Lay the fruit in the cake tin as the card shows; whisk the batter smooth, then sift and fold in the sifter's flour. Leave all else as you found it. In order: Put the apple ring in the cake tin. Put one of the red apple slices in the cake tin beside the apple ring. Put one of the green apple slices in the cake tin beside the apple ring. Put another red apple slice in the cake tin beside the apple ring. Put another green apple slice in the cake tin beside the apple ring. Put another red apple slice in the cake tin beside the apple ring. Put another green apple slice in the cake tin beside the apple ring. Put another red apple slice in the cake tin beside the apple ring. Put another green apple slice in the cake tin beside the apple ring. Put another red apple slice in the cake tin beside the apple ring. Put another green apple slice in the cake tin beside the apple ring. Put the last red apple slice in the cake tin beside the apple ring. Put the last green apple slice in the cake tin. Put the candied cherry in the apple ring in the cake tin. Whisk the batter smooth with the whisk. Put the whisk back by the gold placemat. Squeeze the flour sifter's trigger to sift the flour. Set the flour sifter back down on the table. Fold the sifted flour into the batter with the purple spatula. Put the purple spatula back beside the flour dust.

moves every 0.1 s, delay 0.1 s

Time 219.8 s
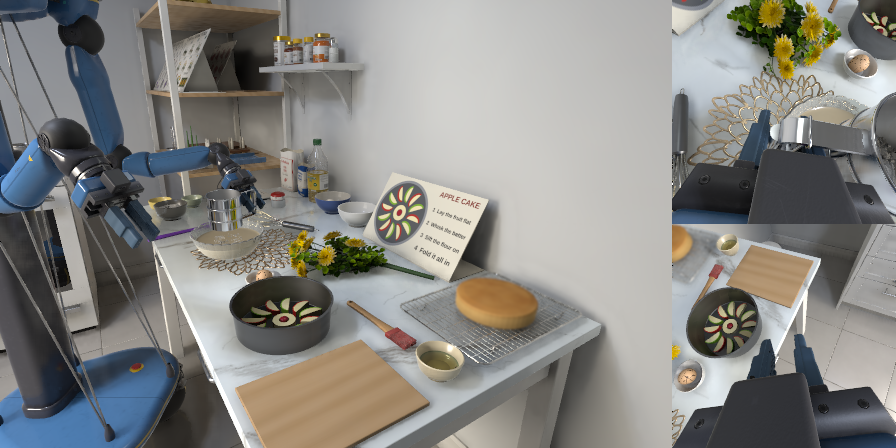C519 R416567404565570469457500410026e313560453 L436595544561565454439500421033e321560562

hold
L500500500499500500490
L500500500499500500490
L499499500500500500490
L499499500
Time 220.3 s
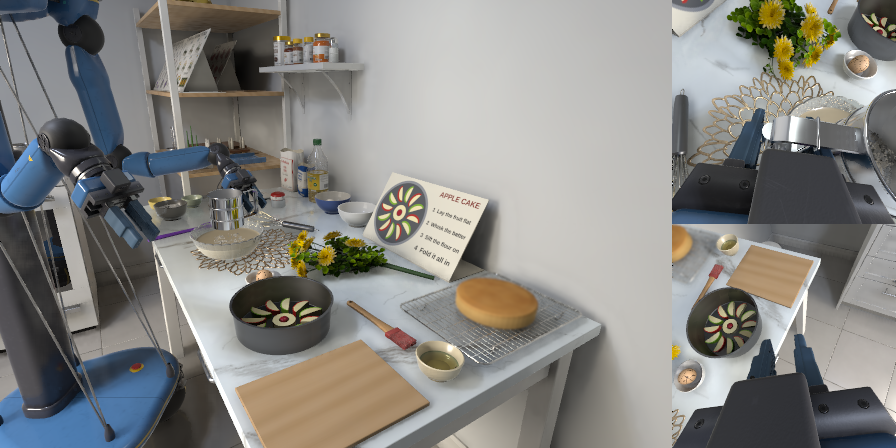C519 R416567404565570469457500410026e313560453 L436595544561564453439500421045e321560562

hold
L500499500499500501490
L500499500499500501490
L500499500500500500490
L500500500500500500506
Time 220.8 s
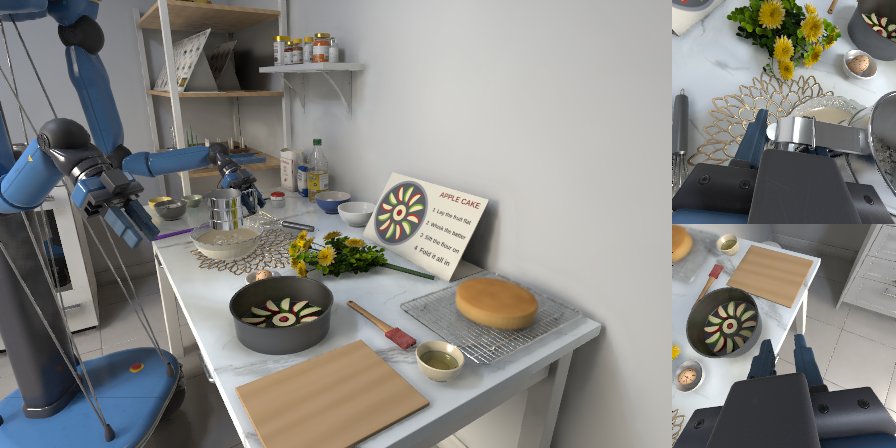C519 R416567404565570469457500410026e313560453 L436595544561564453439500421036e321560562

L499499500
L499498500
hold
L500500500
L500500500500500500490
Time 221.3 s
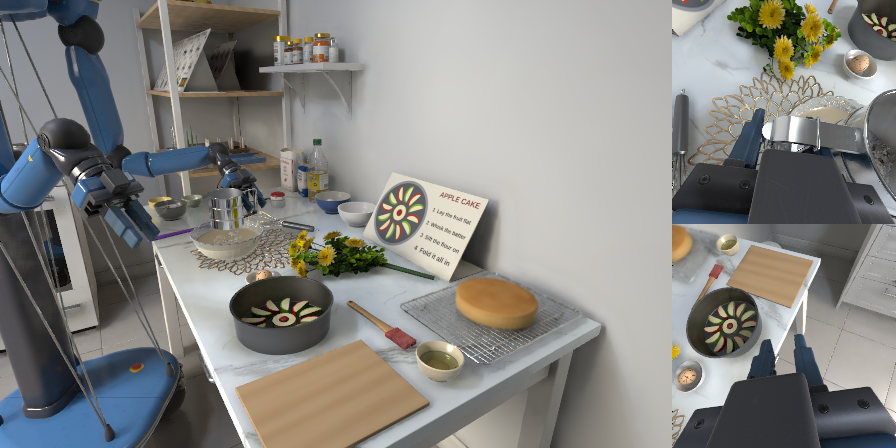C519 R416567404565570469457500410026e313560453 L436595544561564454439500421045e321560562

L500499500500500500490
L500499500499500500490
L500499500499500501490
L499500500500500501490
L499500500500500500490
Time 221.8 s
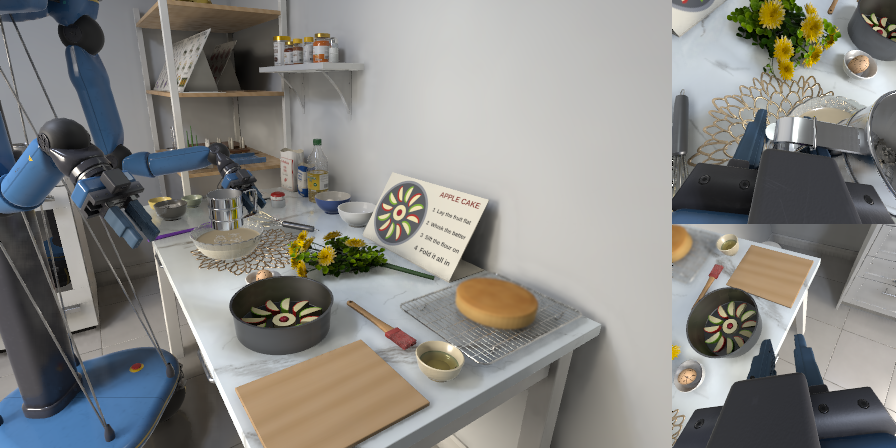C519 R416567404565570469457500410026e313560453 L436595544561564453439500421040e321560562

L499499500500500500506
L500498500
hold
hold
L499500500499500500490
